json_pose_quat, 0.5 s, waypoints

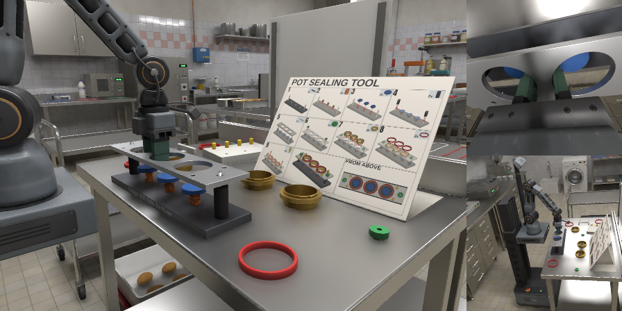R 331 -79 92, -1 0 -100, 5 -100 0, 27. Base. Camera 24 -754 273, 60 76 -24, 78 -62 -1
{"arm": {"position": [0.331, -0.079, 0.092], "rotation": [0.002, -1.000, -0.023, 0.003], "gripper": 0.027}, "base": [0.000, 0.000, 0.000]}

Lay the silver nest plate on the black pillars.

{"arm": {"position": [0.330, -0.079, 0.084], "rotation": [0.000, -1.000, -0.024, 0.002], "gripper": 0.000}, "base": [0.000, 0.000, 0.001]}
